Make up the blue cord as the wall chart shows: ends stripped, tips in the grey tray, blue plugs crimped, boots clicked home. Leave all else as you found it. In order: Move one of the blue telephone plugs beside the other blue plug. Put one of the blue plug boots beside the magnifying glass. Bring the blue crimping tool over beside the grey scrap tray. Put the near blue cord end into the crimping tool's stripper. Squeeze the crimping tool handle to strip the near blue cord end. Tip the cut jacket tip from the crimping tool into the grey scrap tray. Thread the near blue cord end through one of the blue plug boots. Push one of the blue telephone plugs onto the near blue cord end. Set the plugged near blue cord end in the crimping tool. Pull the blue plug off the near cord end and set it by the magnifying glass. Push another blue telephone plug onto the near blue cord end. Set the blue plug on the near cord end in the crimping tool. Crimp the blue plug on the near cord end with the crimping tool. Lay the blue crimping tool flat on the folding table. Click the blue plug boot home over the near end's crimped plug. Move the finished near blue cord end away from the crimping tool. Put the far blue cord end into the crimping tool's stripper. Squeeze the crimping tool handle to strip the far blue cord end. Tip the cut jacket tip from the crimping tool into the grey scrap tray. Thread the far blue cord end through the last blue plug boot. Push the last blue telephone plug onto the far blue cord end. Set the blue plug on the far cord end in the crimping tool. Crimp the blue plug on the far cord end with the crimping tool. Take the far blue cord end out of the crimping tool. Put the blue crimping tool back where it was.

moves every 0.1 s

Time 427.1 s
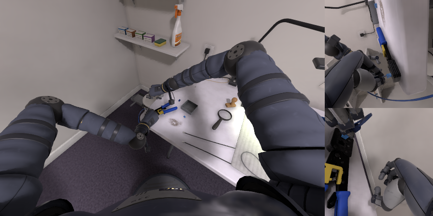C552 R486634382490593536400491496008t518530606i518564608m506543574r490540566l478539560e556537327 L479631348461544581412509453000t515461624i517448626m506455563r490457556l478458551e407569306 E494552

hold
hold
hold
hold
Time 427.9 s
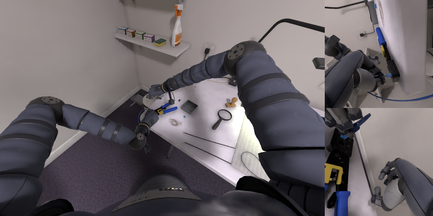C552 R486634382490593536400491496008t518530606i518564608m506543574r490540566l478539560e556537327 L479631348461544581412509453000t515461624i517448626m506455563r489457556l478458551e407569306 E494552

hold
hold
hold
hold
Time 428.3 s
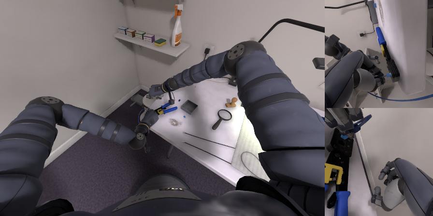C552 R486634382490593536400491496008t518530606i518564608m506543574r490540566l478539560e556537327 L478631348461544581412509453000t515461624i517448626m506455563r489457556l478458551e407569306 E494552

hold
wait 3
L500501500
hold
hold
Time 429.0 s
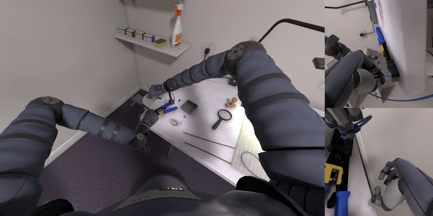C552 R486634382490593536400491496008t518530606i518564608m506543574r490540566l478539560e556537327 L478631348461544581412509453000t515461624i517448626m506455563r490457556l478458551e407569306 E494552

hold
L501500500499500501500
L502500501497500505500
L503500501495500509500
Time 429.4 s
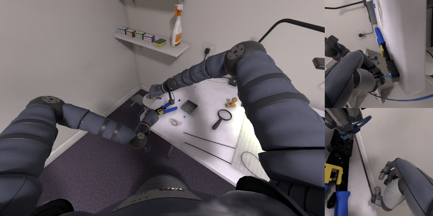C552 R486634382490593536400491496008t518530606i518564608m506543574r490540566l478539560e557537327 L479632348460544580412506453000t515461624i517448626m506455563r490457556l478458551e408568307 E494552

L503500501496500507500
hold
hold
hold
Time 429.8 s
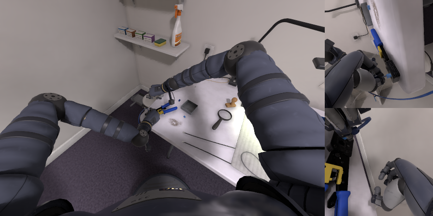C552 R486634382490593536400491496008t518530606i518564608m506543574r490540566l478539560e556537327 L479632348457545579412499453000t515461624i517448626m506455563r489457556l478458551e410567308 E494552

hold
hold
hold
hold
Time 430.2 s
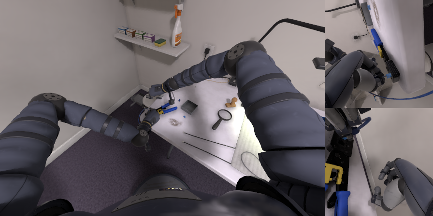C552 R486634382490593536400491496008t518530606i518564608m506543574r490540566l478539560e556537327 L479632349457545579412499453000t515461624i517448626m506455563r489457556l478458551e410567308 E494552

hold
hold
hold
hold
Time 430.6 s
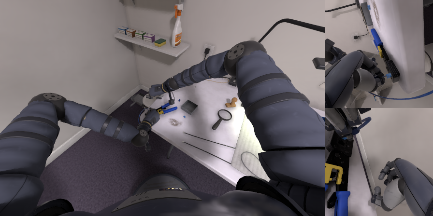C552 R486634382490593536400491496008t518530606i518564608m506543574r490540566l478539560e556537327 L479632349457545579412499453000t515461624i517448626m506455563r490457556l478458551e410567308 E494552

hold
hold
L500501500501500499500
L499501500501500498500
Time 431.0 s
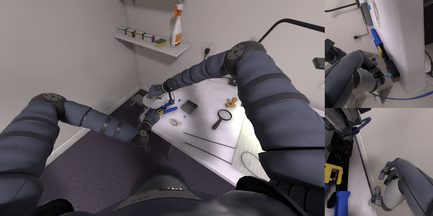C552 R486634382490593536400491496008t518530606i518564608m506543574r490540566l478539560e556537327 L479632349458545579412500453000t515461624i517448626m506455563r490457556l478458551e410567308 E494552

L498501499502500497500
L499501499503500496500
L499502499503500496500
L499501499502500496500
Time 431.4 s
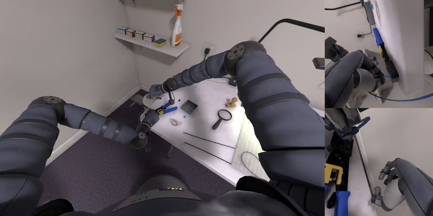C552 R486634382490593536400491496008t518530606i518564608m506543574r490540566l478539560e556537327 L479632348460544580412506453000t515461624i517448626m506455563r489457556l478458551e408569307 E494552

L499501499
hold
hold
hold
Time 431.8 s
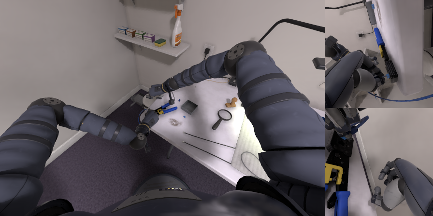C552 R486634382490593536400491496008t518530606i518564608m506543574r490540566l478539560e556537327 L479633348461544581412508453000t515461624i517448626m506455563r490457556l478458551e408570306 E494552

hold
hold
hold
L500500500
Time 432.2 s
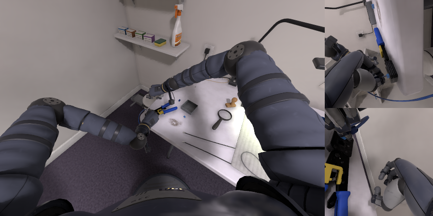C552 R486634382490593536400491496008t518530606i518564608m506543574r490540566l478539560e556537327 L479633348461544581412508453000t515461624i517448626m506455563r490457556l478458551e408570306 E494552

L500501500
L500502500
L500502500e503500501
L500502500e503500501
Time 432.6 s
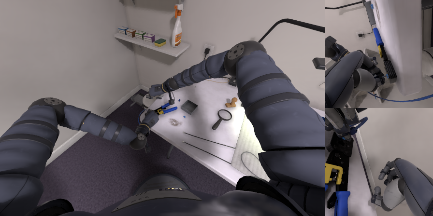C552 R486634382490593536400491496008t518530606i518564608m506543574r490540566l478539560e556537327 L479633348461544581412508453000t515461624i517448626m506455563r490457556l478458551e408570306 E494552

L500502500e502500501
hold
Lt503491498
Lt503489497i502511496
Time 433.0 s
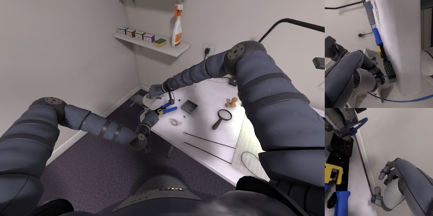C552 R486634382490593536400491496008t518530606i518564608m506543574r490540566l478539560e556537327 L479634348461544581412508453000t515461624i517448626m506455563r489457556l478458551e408570307 E494552

Lt503490497i502509496
Lt503488496i502511496
Lt503485495i502515494
Lt503479492i503522490
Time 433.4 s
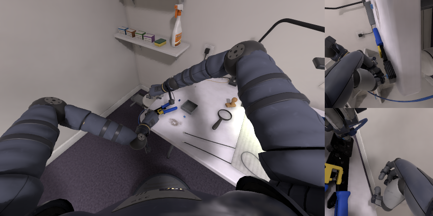C552 R486634382490593536400491496008t518530606i518564608m506543574r490540566l478539560e556537327 L479634348461544581412508453000t515460624i517448626m506455563r490457556l478458551e408570307 E494552

Lt504477490i504525488
L500501500t505474488i505527486
L500502499t504481492i503520491m500500499
Lt504485494i503517493
